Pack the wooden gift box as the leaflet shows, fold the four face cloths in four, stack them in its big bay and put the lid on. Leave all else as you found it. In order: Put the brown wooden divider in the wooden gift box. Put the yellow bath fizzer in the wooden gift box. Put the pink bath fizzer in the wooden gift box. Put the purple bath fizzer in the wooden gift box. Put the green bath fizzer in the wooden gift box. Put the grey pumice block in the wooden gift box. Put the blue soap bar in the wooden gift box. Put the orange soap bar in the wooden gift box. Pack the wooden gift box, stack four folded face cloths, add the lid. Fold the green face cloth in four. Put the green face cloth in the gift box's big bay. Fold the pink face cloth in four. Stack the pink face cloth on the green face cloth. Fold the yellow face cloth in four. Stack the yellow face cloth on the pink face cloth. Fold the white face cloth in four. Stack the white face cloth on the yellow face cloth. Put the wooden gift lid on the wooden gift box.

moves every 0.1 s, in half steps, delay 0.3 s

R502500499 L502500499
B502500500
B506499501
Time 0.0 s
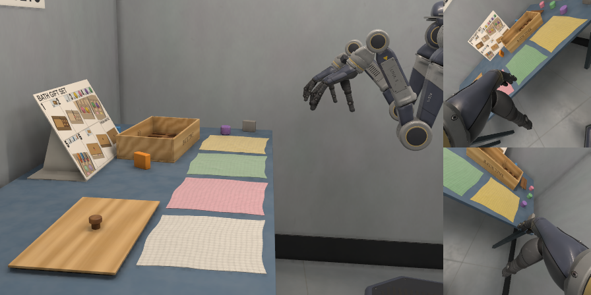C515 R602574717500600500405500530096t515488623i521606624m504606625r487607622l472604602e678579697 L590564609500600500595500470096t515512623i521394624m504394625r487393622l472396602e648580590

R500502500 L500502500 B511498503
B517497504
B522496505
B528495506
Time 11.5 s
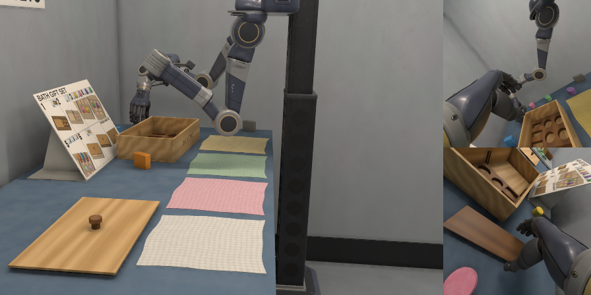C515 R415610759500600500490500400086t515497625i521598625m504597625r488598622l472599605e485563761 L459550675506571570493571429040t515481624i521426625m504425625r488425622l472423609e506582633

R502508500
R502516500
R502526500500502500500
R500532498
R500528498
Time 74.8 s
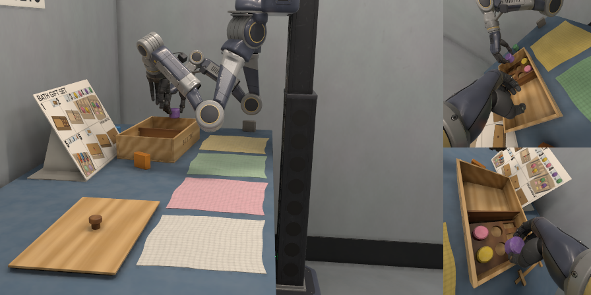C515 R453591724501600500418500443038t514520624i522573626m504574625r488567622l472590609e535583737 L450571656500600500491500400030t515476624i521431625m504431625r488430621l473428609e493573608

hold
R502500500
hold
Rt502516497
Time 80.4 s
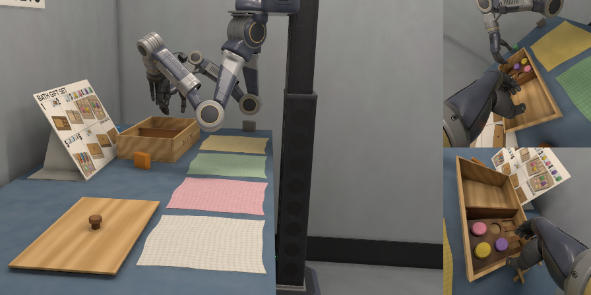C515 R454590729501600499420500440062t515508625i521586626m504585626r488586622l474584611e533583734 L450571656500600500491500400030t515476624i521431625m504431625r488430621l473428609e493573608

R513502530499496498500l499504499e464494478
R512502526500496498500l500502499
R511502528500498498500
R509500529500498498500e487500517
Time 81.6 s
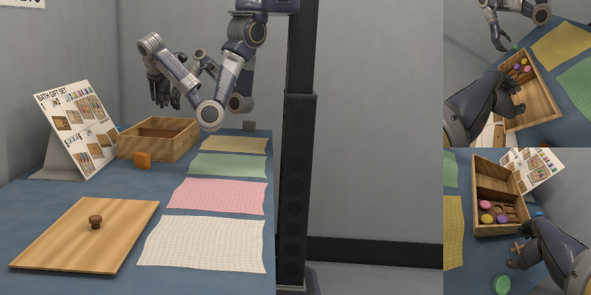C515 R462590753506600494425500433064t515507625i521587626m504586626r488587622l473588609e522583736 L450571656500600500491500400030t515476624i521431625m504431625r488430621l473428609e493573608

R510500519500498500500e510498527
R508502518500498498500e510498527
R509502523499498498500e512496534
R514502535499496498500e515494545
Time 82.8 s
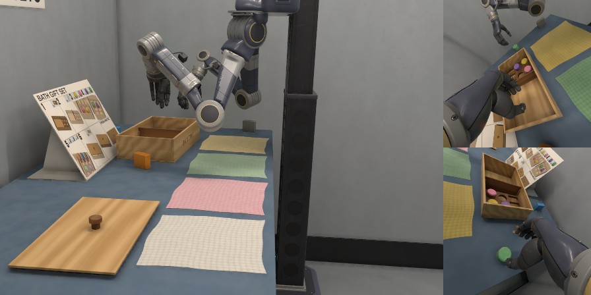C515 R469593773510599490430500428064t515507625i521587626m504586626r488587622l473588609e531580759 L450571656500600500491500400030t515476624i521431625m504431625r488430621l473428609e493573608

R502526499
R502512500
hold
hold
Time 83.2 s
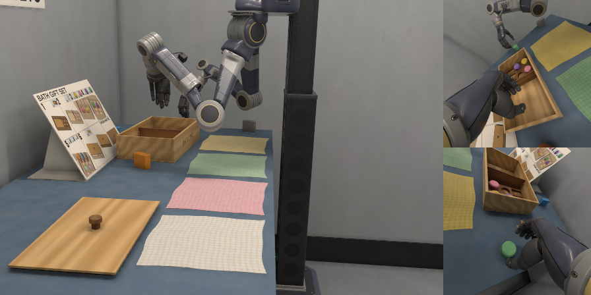C515 R469603774511599490431500428064t515507625i521587626m504586626r488587622l473588609e532581755 L450571656500600500491500400030t515476624i521431625m504431625r488430621l473428609e493573608

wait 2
R502508499
R502516499
R502522499
R504528499
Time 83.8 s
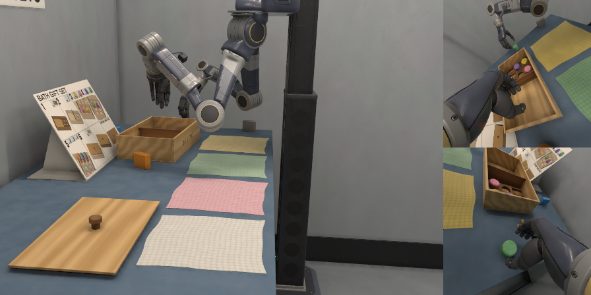C515 R470604774510599491431500428064t515507625i521587626m504586626r488587622l473588609e532581754 L450571656500600500491500400030t515476624i521431625m504431625r488430621l473428609e493573608

R504532499
R504530499
R504524499
R502518499
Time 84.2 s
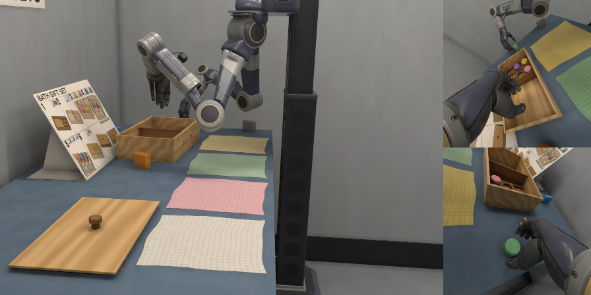C515 R470609774511599490431500428064t515507625i521587626m504586626r488587622l473588609e533582752 L450571656500600500491500400030t515476624i521431625m504431625r488430621l473428609e493573608

hold
hold
R502502500
hold
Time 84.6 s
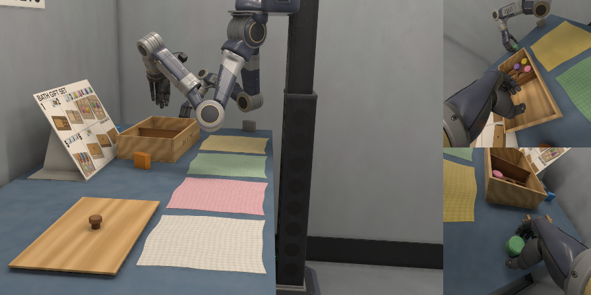C515 R470614774511599490431500428064t515507625i521587626m504586626r488587622l473588609e533582750 L450571656500600500491500400030t515476624i521431625m504431625r488430621l473428609e493573608

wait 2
Rt500504500i500498500m500495500r500495500l500494500
hold
Rt500504500m500495500r500495500l500494500
Rt500504500i500497500m500494500r500495500l500494500
Rt500504500m500494500r500495500l500494500
Rt500504500i500497500m500494500r500495500l500494500
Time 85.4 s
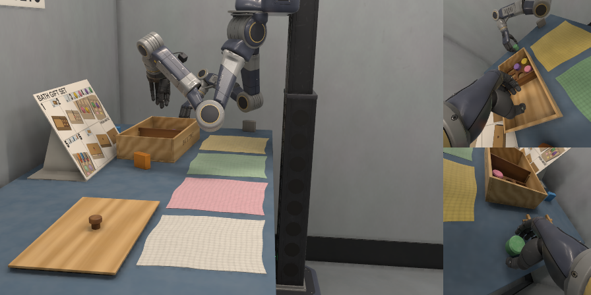C515 R470614774511599490431500428058t515510625i521585626m504582626r488582622l473583609e533582750 L450571656500600500491500400030t515476624i521431625m504431625r488430621l473428609e493573608

Rt500504500i500497500m500494500r500495500l500494500
Rt500504500i500496500m500500499r500495500l500495500
Rt500504500i500495500r500495500l500495500
Rt500505500i500494500r500495500l500495500
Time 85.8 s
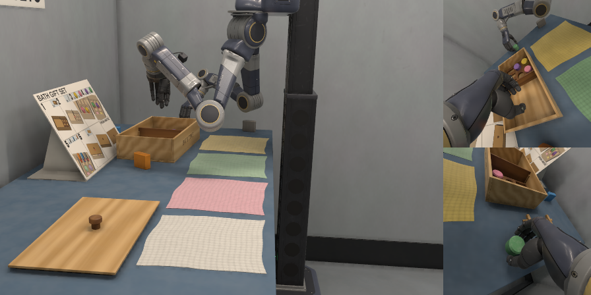C515 R470614774511599490431500428050t515514625i521582626m504576626r488577622l473576609e533582750 L450571656500600500491500400030t515476624i521431625m504431625r488430621l473428609e493573608

Rt500500499i501494499r500495500l500495500
Ri501493499r500495500l500495500
Rt499501500i500498500r500498500l500499500
Rt500510499i500498500m500499500r500502500l500505500
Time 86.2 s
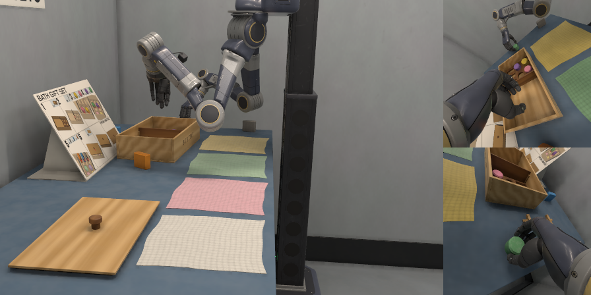C515 R470614774511599490431500428043t516518625i520577626m504576625r488571622l473570609e533582750 L450571656500600500491500400030t515476624i521431625m504431625r488430621l473428609e493573608

Rt501517498i499495499m500497500
Rt502520496i499491498m500496499
Rt502516497i499489498
Rt502516497i500487498m500494499r500499500l500499500
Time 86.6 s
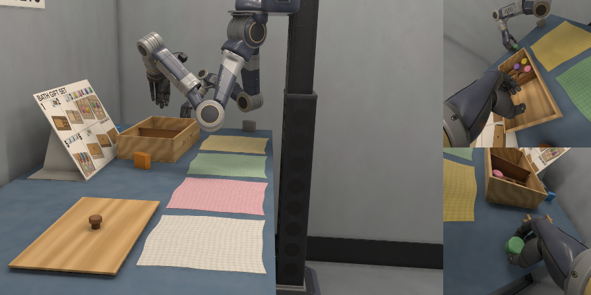C515 R470614774511599490431500428041t515518624i521574626m504576625r488568622l473567609e533582750 L450571656500600500491500400030t515476624i521431625m504431625r488430621l473428609e493573608

hold
hold
hold
R502490499
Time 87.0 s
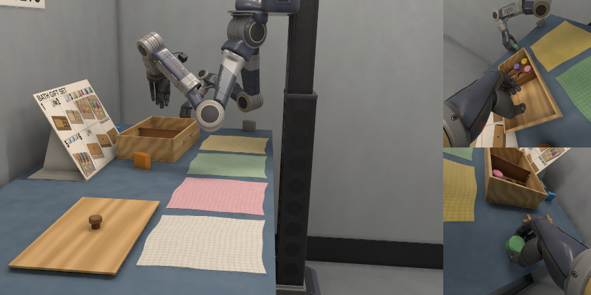C515 R470614774511599490431500428038t515522624i521574626m504576625r488570622l473571609e533582750 L450571656500600500491500400030t515476624i521431625m504431625r488430621l473428609e493573608

R502478499500502502500
R500464498
R501452496
R500436494
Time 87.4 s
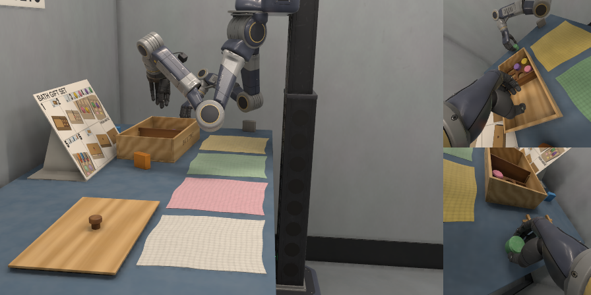C515 R470613774511599490431500428038t515521624i521574626m504575625r488569622l473570609e533582750 L450571656500600500491500400030t515476624i521431625m504431625r488430621l473428609e493573608

R497424487
R495424480e497492536
R492430473e501490537
R487454453500504500500e499498512
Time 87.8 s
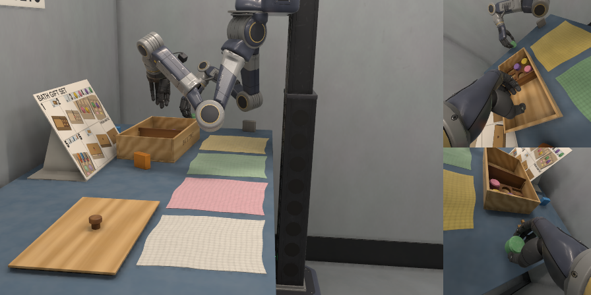C515 R470602773509599490430500428038t516521624i521574626m504575625r488569622l473570609e532582753 L450571656500600500491500400030t515476624i521431625m504431625r488430621l473428609e493573608

R480480433500506500500
R475494421500508500500
R472498416500508500500
R474500417500508502500
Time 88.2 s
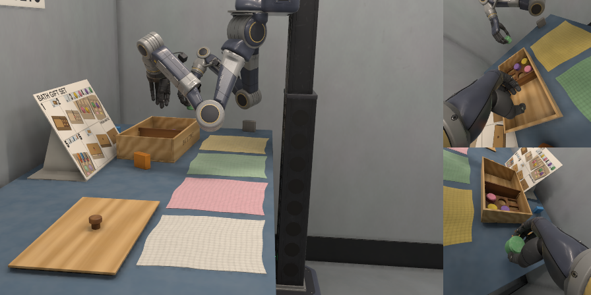C515 R468588766509599491429500429038t516521624i521574626m504575625r488569622l473570609e532580759 L450571656500600500491500400030t515476624i521431625m504431625r488430621l473428609e493573608

R474500417500508502500
R474500417500508500500
R474500417500510500500
R472500416498510501500
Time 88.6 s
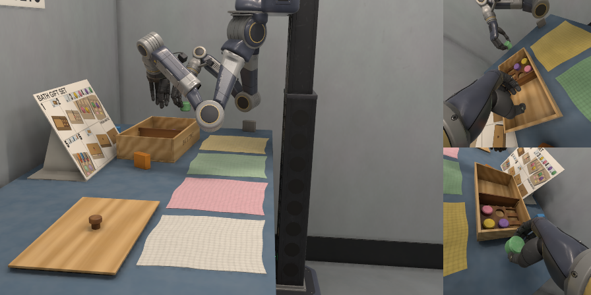C515 R462587748509599490425500434038t516521624i521574626m504575625r488569622l473570609e531582751 L450571656500600500491500400030t515476624i521431625m504431625r488430621l473428609e493573608

R472500416500508502500
R474502417500508502500
R475502419500508502500e483496518
R478512432500506502500e485496517
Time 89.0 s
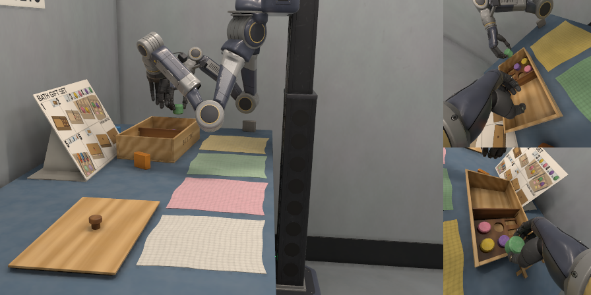C515 R455587727509599489420500440038t516521624i521574626m504575625r488569622l473570609e529583748 L450571656500600500491500400030t515476624i521431625m504431625r488430621l473428609e493573608

R484524450500504502500
R490536466
R495544480
R497540487
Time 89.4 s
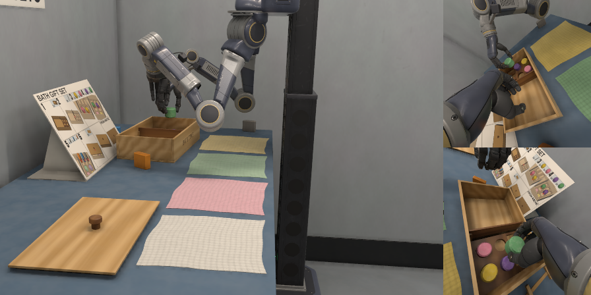C515 R450588712508599489418500443038t516521624i521574626m504575625r488569622l473570609e526582751 L450571656500600500491500400030t515476624i521431625m504431625r488430621l473428609e493573608

R500528494
R500516498
hold
hold
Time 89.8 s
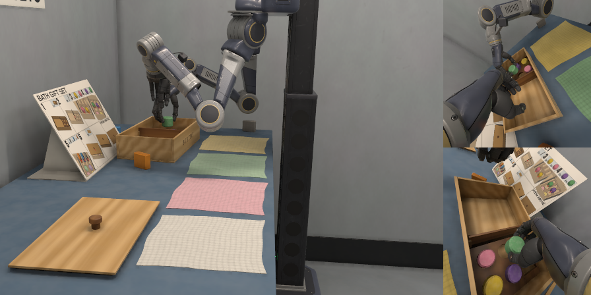C515 R448596707507599489417500444038t516521624i521574626m504575625r488569622l473570609e530583746 L450571656500600500491500400030t515476624i521431625m504431625r488430621l473428609e493573608

hold
hold
R502506499
R502514499499502498500
R502520500
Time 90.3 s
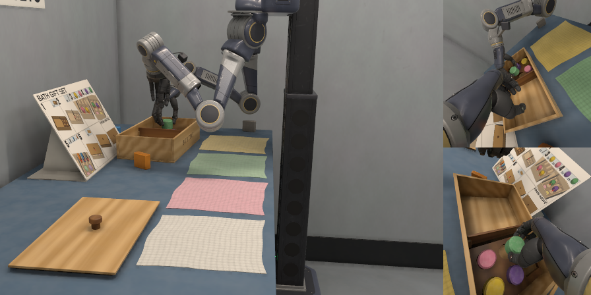C515 R448598706507599489417500444038t516521624i521574626m504575625r488569622l473570609e531583744 L450571656500600500491500400030t515476624i521431625m504431625r488430621l473428609e493573608

R504524501
R504526501
R502526500
R502524499
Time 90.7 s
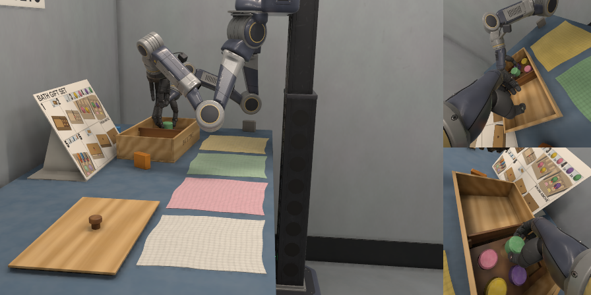C515 R448602706508599488417500445038t516521624i521574626m504575625r488569622l473570609e532583742 L450571656500600500491500400030t515476624i521431625m504431625r488430621l473428609e493573608

R502520500
R501516502
R502514500
R502512499
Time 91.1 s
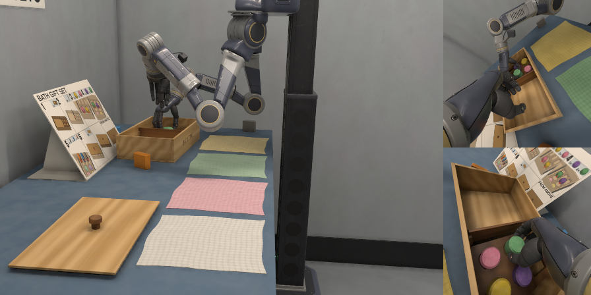C515 R448607706508599488417500444038t516521624i521574626m504575625r488569622l473570609e536583737 L450571656500600500491500400030t515476624i521431625m504431625r488430621l473428609e493573608

R500510500
R500510500
R502510500
R502508500
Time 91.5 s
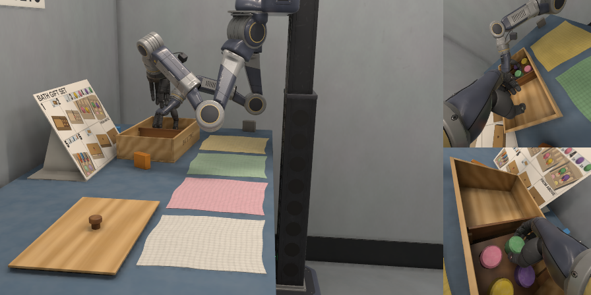C515 R448610706508599488417500445038t516521624i521574626m504575625r488569622l473570609e537583734 L450571656500600500491500400030t515476624i521431625m504431625r488430621l473428609e493573608

R502506500
Rt503517496i498488497m501495498
hold
hold
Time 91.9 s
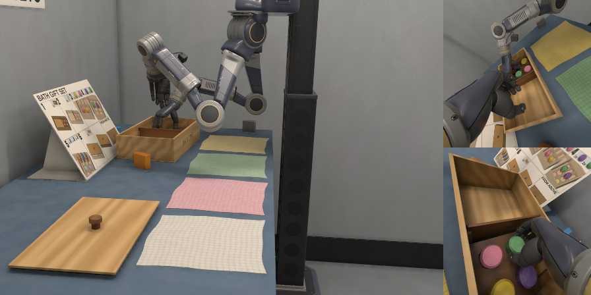C515 R448612706508599488417500445038t516521624i521574626m504575625r488569622l473570609e537583734 L450571656500600500491500400030t515476624i521431625m504431625r488430621l473428609e493573608

hold
hold
Rt500509498i500494499m500498499
Rt499500500i500499500m500500501
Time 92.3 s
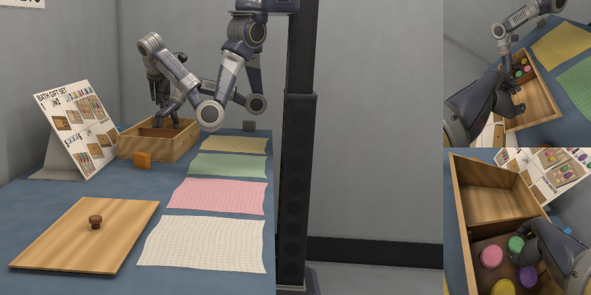C515 R448612706508599488417500445038t517521624i520574625m504574625r488569622l473570609e538583733 L450571656500600500491500400030t515476624i521431625m504431625r488430621l473428609e493573608

R502502500t500498500i500501500m500501500r500502500l500502500
Rt500498500i500503500m500503500r500503500l500503500
Rt501497500i500504500m500504500r500505500l500505500
Rt500494500i500505500m500506500r500510500l500510500
Rt499495500m500502500r500509500l500509500
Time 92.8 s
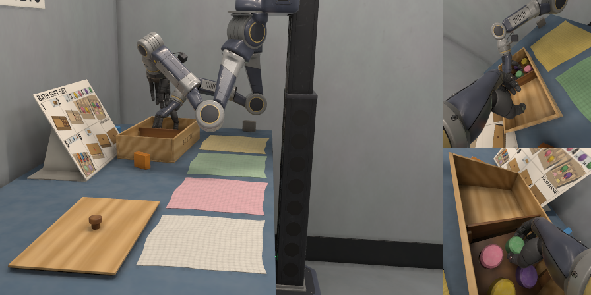C515 R448612706508599488417500445041t517519625i520575626m504575625r488569622l473571609e538583733 L450571656500600500491500400030t515476624i521431625m504431625r488430621l473428609e493573608

Ri501502500m500501500
Rt498499500
Rl500501500
hold
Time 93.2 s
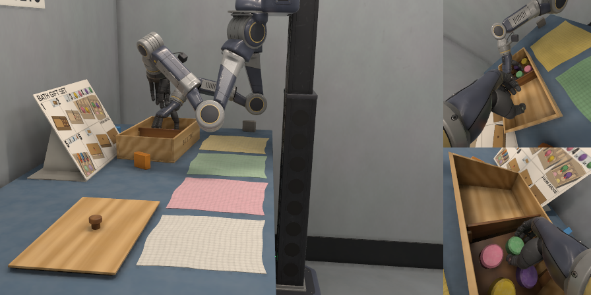C515 R448612706508599488417500445051t517514625i520580626m504581625r488578622l473580609e538583733 L450571656500600500491500400030t515476624i521431625m504431625r488430621l473428609e493573608

hold
R502494500
R502486500
R500478498
R500468498
R502456500
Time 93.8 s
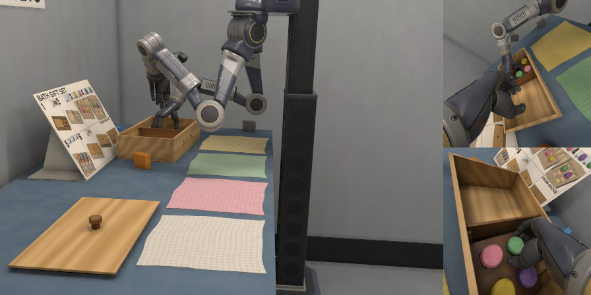C515 R448611706508599488417500445052t515513625i521580626m504580625r488581622l473583609e538583733 L450571656500600500491500400030t515476624i521431625m504431625r488430621l473428609e493573608

R502446500
R502440500
R505442503500498500500e460494558
R520454518500494500500
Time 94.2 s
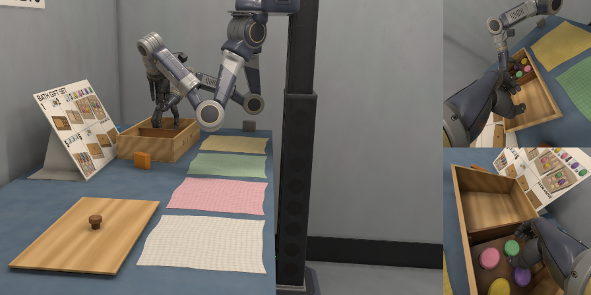C515 R448604706508599488417500445052t515513625i521580626m504580625r488581622l473583609e534583739 L450571656500600500491500400030t515476624i521431625m504431625r488430621l473428609e493573608

R536470536501492502500
R551484550503488503500
R561492561505484503500
R564498566505484503500
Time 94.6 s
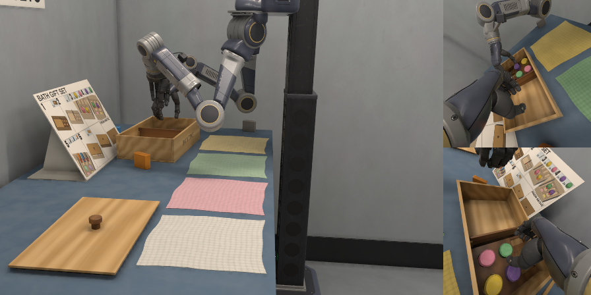C515 R451591709508599489418500442052t515513625i521580626m504580625r488581622l473583609e530583746 L450571656500600500491500400030t515476624i521431625m504431625r488430621l473428609e493573608

R564500566505484503500
R566500566505482503500
R562498563505484503500
R544500544504488501500
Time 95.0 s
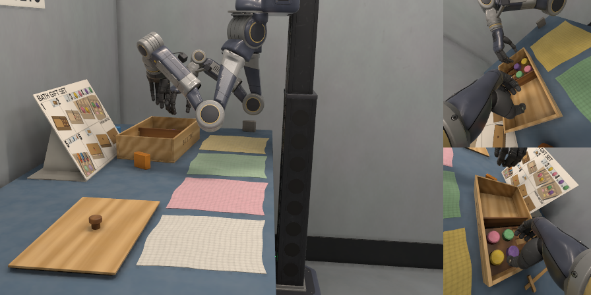C515 R461589721505600492424499435052t515513625i521580626m504580625r488581622l473583609e537583731 L450571656500600500491500400030t515476624i521431625m504431625r488430621l473428609e493573608

R525502525502492500500
R518502517
R517502515502496499500e507502512
R517502515e514504524
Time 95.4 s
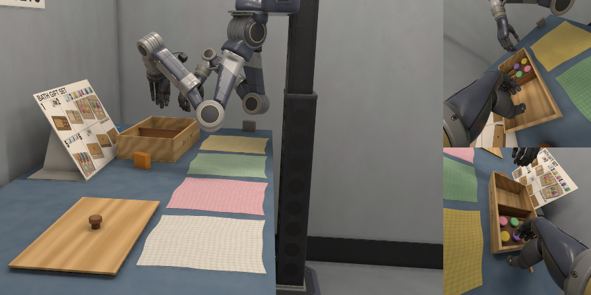C515 R473588733503600495431499427052t515513625i521580626m504580625r488581622l473583609e538581722 L450571656500600500491500400030t515476624i521431625m504431625r488430621l473428609e493573608

R514502516502496500500e516504527
R514500516e516502525
R515500514500496500500e517500523
R517500515501496502500e517500523
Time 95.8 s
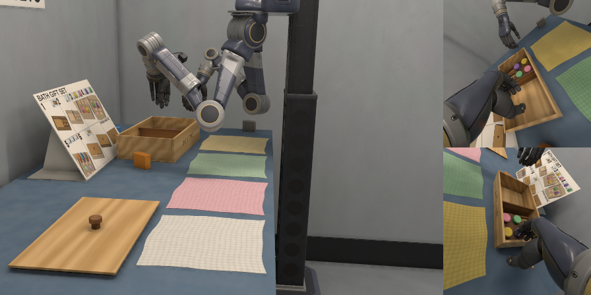C515 R477588737503600497434500425052t515513625i521580626m504580625r488581622l473583609e539581724 L450571656500600500491500400030t515476624i521431625m504431625r488430621l473428609e493573608

R516502517501496502500e519500523
R518500517502496500500e518498525
R518500517502496500500e519496523
R518502519502496500500e521496524
